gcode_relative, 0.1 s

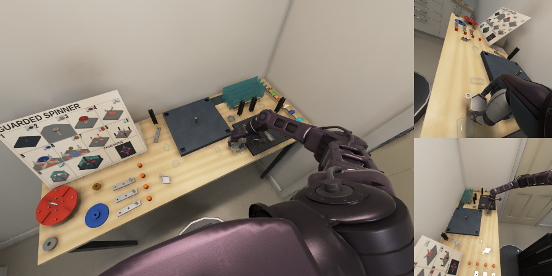R 425 -274 888, -15 8 -99, 50 86 -1, 21, tips 13 16 105, 13 63 105, 6 37 54, -8 35 49, -18 35 44. Base. Camera 116 -26 1553, 50 -17 -85, -33 -95 0

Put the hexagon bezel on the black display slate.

G91 G1 X-0.5 Y-4.9 Z1.5 A0.1 B0.3 C-6.5 S6.2
